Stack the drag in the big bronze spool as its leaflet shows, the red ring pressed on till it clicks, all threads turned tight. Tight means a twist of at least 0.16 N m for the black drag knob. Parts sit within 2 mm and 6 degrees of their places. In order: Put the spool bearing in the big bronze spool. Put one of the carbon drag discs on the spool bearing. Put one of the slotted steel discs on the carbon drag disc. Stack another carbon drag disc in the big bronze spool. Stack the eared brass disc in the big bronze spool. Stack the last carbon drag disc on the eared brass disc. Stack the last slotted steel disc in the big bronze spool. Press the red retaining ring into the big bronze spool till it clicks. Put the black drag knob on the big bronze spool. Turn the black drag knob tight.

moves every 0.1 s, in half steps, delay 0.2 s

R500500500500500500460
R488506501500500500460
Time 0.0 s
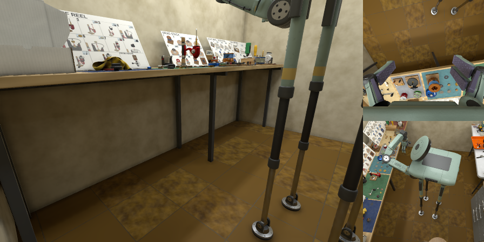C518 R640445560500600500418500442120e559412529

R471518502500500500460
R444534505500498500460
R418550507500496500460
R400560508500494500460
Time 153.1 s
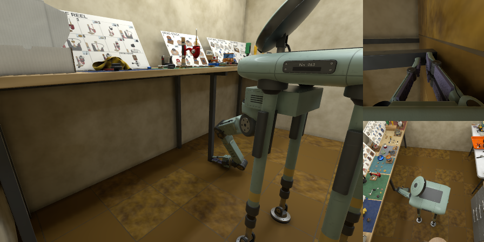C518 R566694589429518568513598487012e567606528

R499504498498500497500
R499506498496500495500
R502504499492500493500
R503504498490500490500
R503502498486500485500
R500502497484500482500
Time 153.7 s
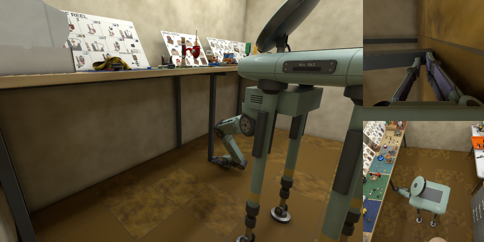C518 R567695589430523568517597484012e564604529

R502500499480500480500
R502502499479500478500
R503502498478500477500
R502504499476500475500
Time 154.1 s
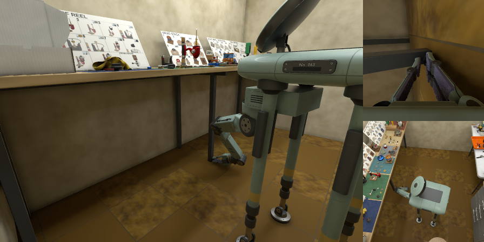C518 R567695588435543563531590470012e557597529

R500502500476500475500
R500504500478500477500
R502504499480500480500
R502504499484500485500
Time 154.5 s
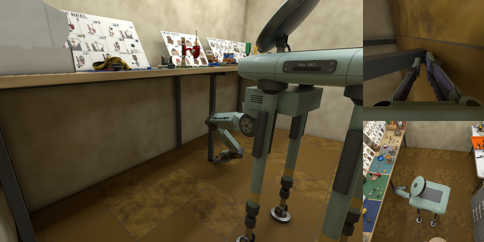C518 R567696588443560555544580458012e549590528

R500500500490500490500
hold
hold
hold
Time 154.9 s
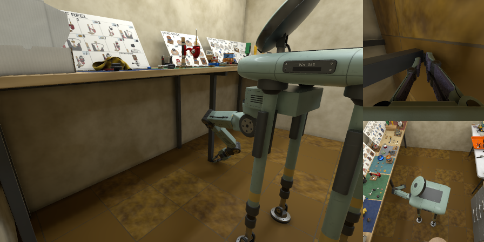C518 R567696588449571549551571451012e545587527

hold
hold
hold
hold
hold
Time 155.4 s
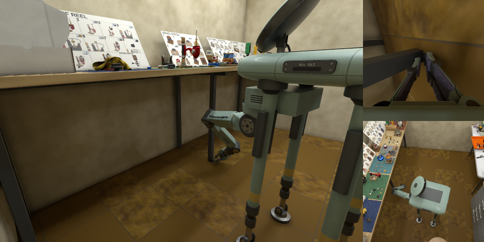C518 R567696588449571549551571451012e545587527

R499502498
hold
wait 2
R498500501500500500488
hold
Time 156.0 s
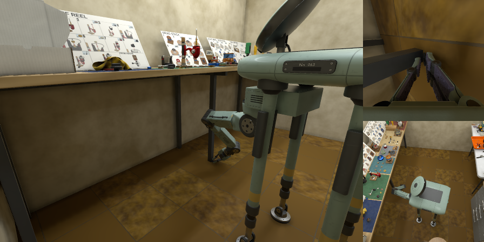C518 R567697588449571549551571451012e545587527

hold
hold
hold
hold
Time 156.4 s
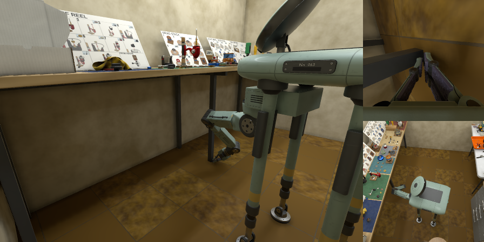C518 R567697588449571549551571451001e545587527

hold
hold
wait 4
R503494498
R506488495
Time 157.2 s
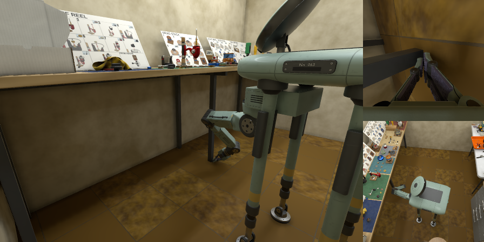C518 R567697588449571549551571451001e545587527

R508484491
R508484491
R508482491
R508482494
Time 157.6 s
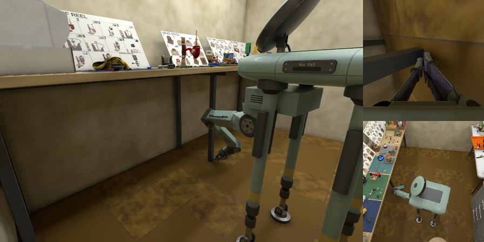C518 R569694586449571549551571451001e544585527

R507484492
R507484492
R508484494
R506486495
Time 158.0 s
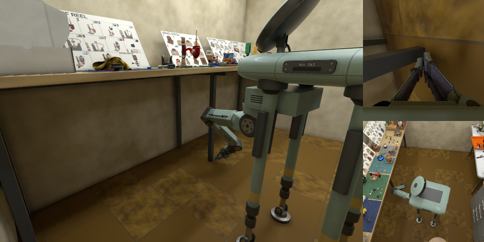C518 R570690585449571549551571451001e544583527

R505492496
hold
hold
hold
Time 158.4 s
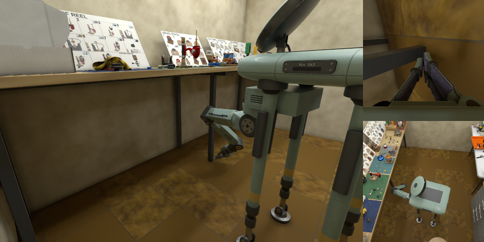C518 R571688584449571549551571451001e544581527

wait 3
R513496488
R528490474
R546482458
R555476451
R563468450
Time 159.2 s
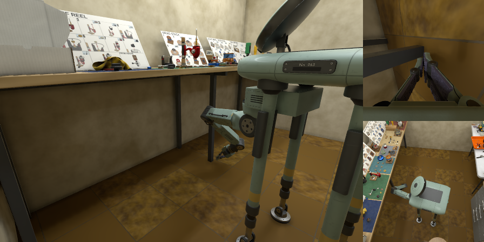C518 R575687581449571549551571451001e545581528

R563462457
R566454468
R568448474
R566444485
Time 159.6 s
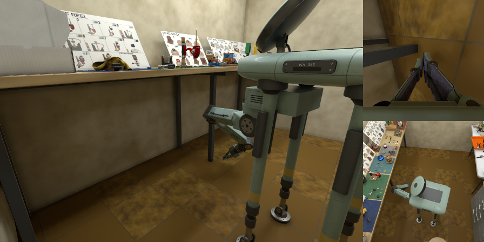C518 R588680571449571549551571451001e550579530

R564440492
R563438497
R564436499
R564438499
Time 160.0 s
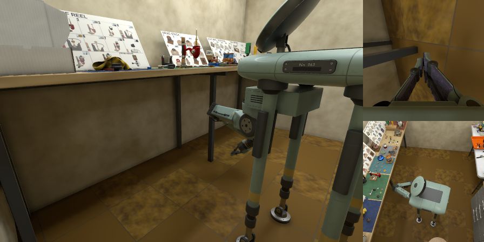C518 R601668568449571549551571451001e557575533

R562438499
R559440498
R556444498
R542460499e540456507
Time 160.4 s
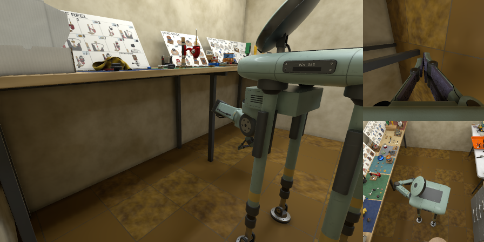C518 R614655567449571549551571451001e565571536

R527472500e541454504
R513486500
hold
hold
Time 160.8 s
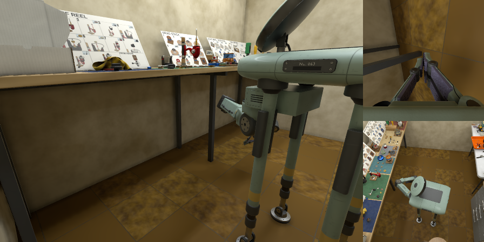C518 R622647567449571549551571451001e572564537

hold
hold
Re517468500
Re538434497
Re551416491
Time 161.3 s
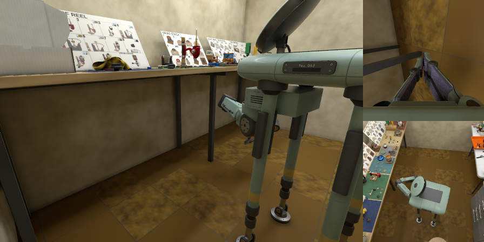C518 R622647567449571549551571451001e573562536

Re550422487
Re555426483
Re560432480
Re562436476
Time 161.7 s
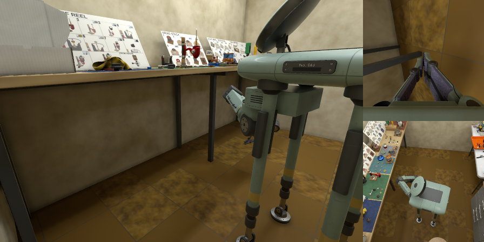C518 R622647567449570549551571451001e584546534

Re553452477
hold
R500500500
hold
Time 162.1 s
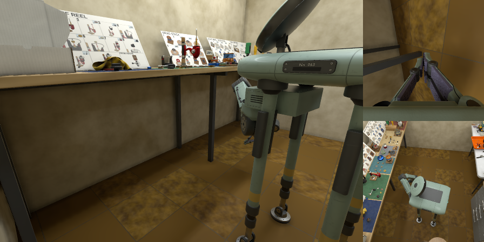C518 R622647567449570549551571451001e594536530

hold
hold
R500496500
R500492500e503488498
R500484500e504480499
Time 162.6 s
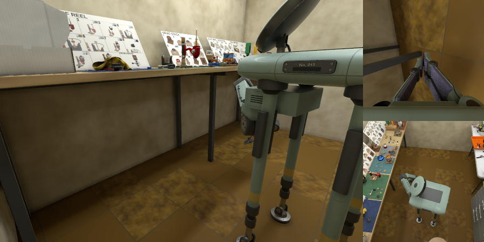C518 R622647567449571549551571451001e594536530

R500478500e503474500
R500472500e500470500
R500464500e500464500
R500456500e500458500
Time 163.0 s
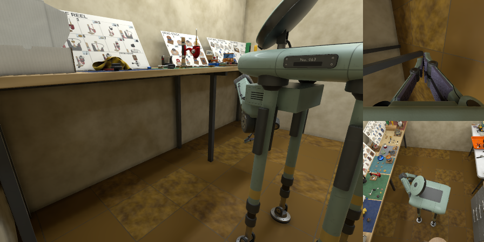C518 R622643567449571549551571451001e595531530

R500452500e499452498
R500448500e498450497
R500448500e498452497
R500454500e499456498
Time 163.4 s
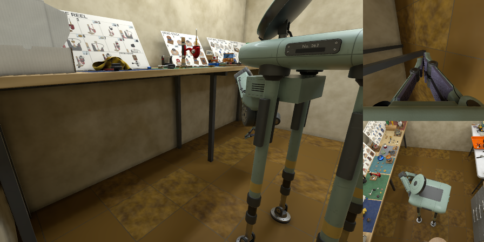C518 R622633567449571549551571451001e594521530

R500462500e500462500
R500462500e501462502
R500458500e500458500
R498458501e500458500
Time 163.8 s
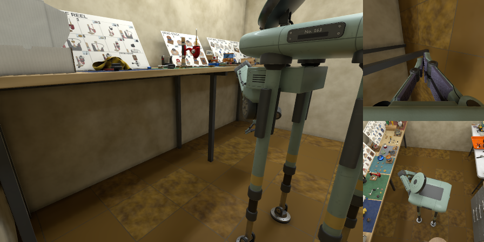C518 R622624567449571549551571451001e594513529

R500460500e500460500
R500458500e500460500
R500458500e500458500
R500460500e500458500
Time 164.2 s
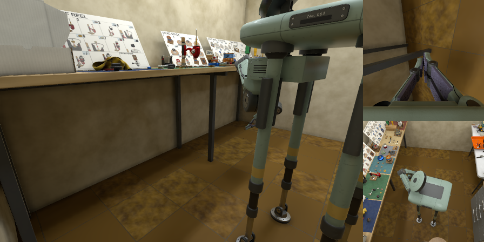C518 R622615567449571549551571451001e594504529

R500462500e501460502
R500456500e500458500
R500454500e500456500
R500456500e500456500
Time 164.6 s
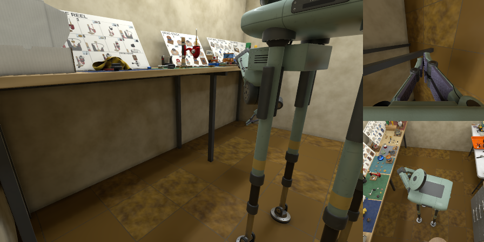C518 R622607567449571549551571451001e594495529

R500460500e501458502
R500456500e500456500
R500454500e500456500
R500456500e500456500
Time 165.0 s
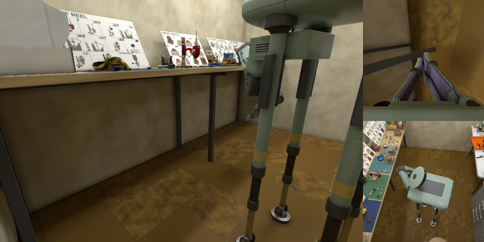C518 R622597567449571549551571451001e594486529

R500456500e500456500
R500456500e500456500
R500458500e500458500
R498460501e500458500
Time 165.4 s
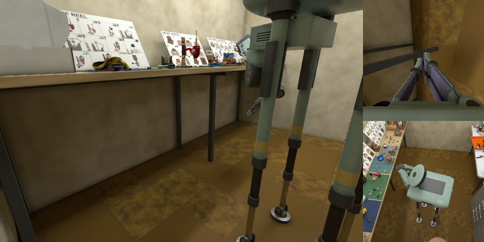C518 R622588567449571549551571451001e594477529

R500456500e500456500
R500456500e500456500
R500456500e500458500
R500460500e500460500
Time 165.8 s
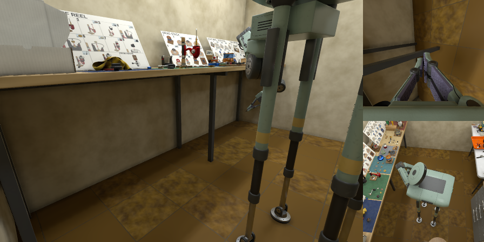C518 R622578567449571549551571451001e594468529

R500460500e500460500
R500462500e500460500
R500460500e500458500
R500458500e500458500
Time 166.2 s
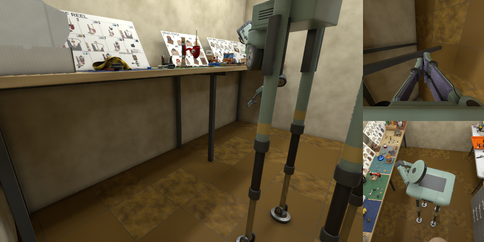C518 R622570567449571549551571451001e594460529

R500458500e500458500
R500456500e500458500
R500456500e500458500
R500458500e500458500
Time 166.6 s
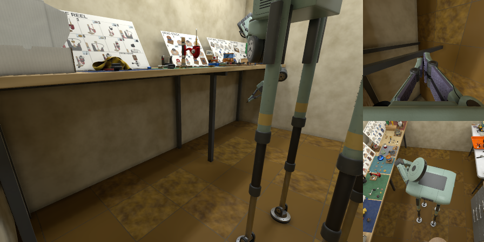C518 R622562567449571549551571451001e594451529

R500460500e501458502
R500460500e501458502
R500460500e501458502
R500466500e502464503
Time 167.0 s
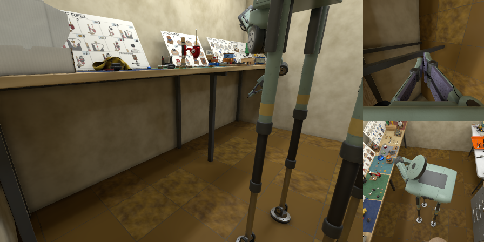C518 R622554567449571549551571451001e594442530

R500474500e502470503
R500480500e503478500
R500486500e502486499
R500492500e499494498
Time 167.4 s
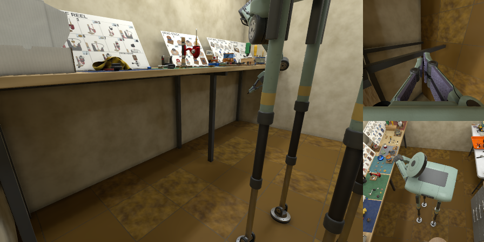C518 R622548567449571549551571451001e595436530

hold
hold
hold
R500496500
R500486500e500486500
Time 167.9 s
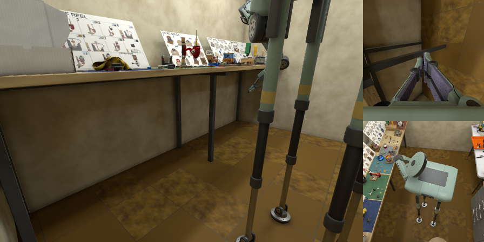C518 R622547567449571549551571451001e595435530

R500468500e500468500
R500452500e499454498
R500448500e498450497
R500452500e499454498
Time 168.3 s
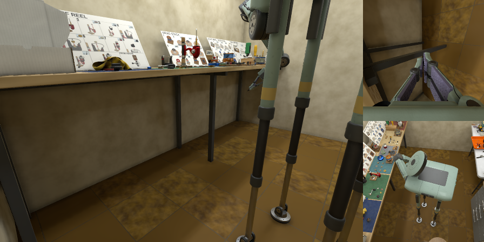C518 R622541567449571549551571451001e594430530

R500456500e500456500
R500460500e501460502
R500466500e502464503
R500482500e501480504
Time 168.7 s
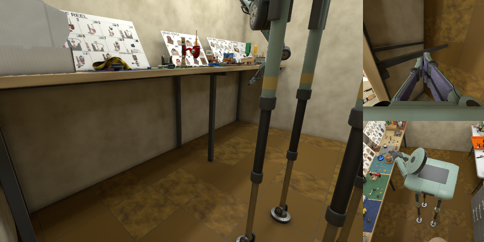C518 R622532567449571549551571451001e594420529

Re500494503
hold
hold
hold
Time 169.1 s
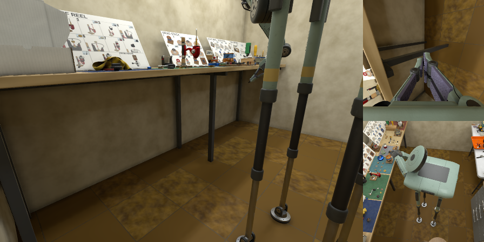C518 R622530567449571549551571451001e594418530

R492482496e482492499
R484462492e456486498
R472434486e425480494
R465416484e407480490
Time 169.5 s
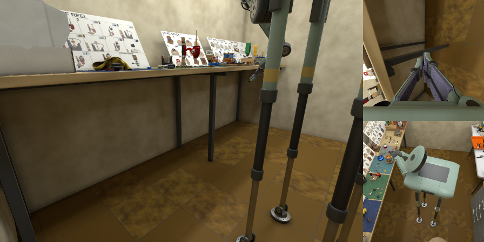C518 R621526566449571549551571451001e590417530

R460406483e396484486
R460406483e395494484
R458406484500500500500e394502480
R455408487497502500500e391510475
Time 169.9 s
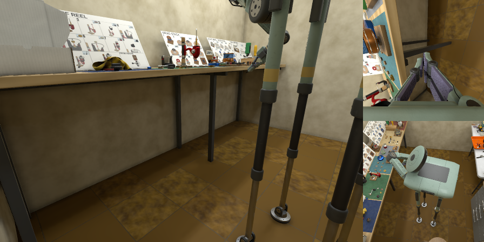C518 R613508563450571549551570450001e570413527

R444414495496504498500e386518468
R432422506496506498500e384522460
R421444522496506498500e392522454
R412464536495506496500e401514445
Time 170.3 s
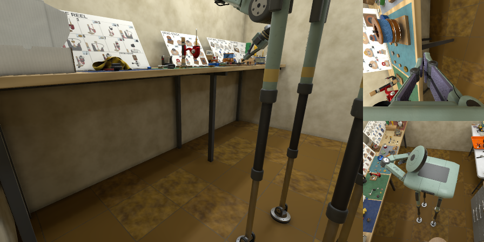C518 R602490562453573549551568447001e547416520

R409486549495506496500e414508442
R411500555495508496500e419530449
R414508555495508496500e426552458
R412512556496508495500e435546457
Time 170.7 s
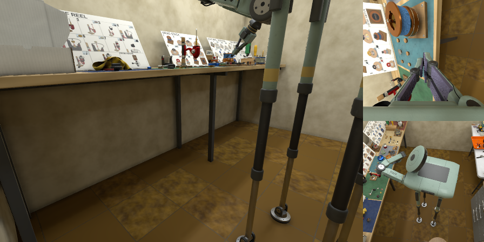C518 R584486571458577548550564442001e528420509

R415512557496508495500
R415512557496508495500
R418510554496506495500
R428510547498506497500
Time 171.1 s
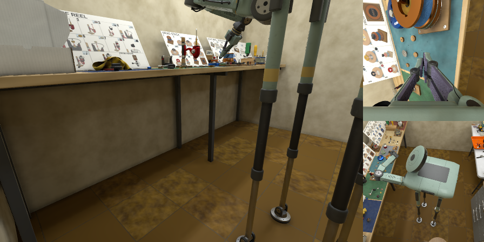C518 R566488583463580547549560437001e517427501

R448506534498506497500
R468504521
R484502509
hold
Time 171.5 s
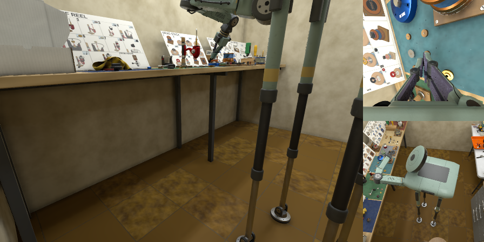C518 R554490590467582547548558434001e513430497

R500500500
hold
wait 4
R500506500508500507500
R500514500518500514500
